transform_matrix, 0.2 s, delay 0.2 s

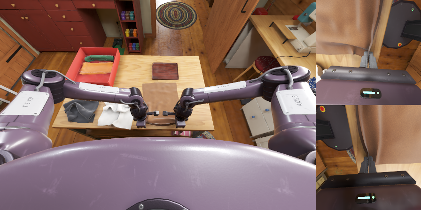R 333 -125 14, 2 0 -100, 100 1 2, 3. L 333 92 16, 3 -1 -100, -100 -1 -3, 4. Base. Head 0 63. Camera 94 0 718, 47 0 -89, 0 -100 0
right matrix: -0.009 1.000 0.024 0.333 1.000 0.009 0.002 -0.125 0.002 0.024 -1.000 0.014; gripper: 0.003
left matrix: 0.007 -1.000 0.026 0.333 -1.000 -0.007 -0.006 0.092 0.006 -0.026 -1.000 0.016; gripper: 0.004
base: 0.000 0.000 0.000
head: -0.001 1.100

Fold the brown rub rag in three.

right matrix: -0.007 1.000 0.022 0.332 1.000 0.007 0.002 -0.126 0.002 0.022 -1.000 0.015
left matrix: 0.009 -1.000 0.021 0.332 -1.000 -0.009 0.001 0.093 -0.001 -0.021 -1.000 0.015
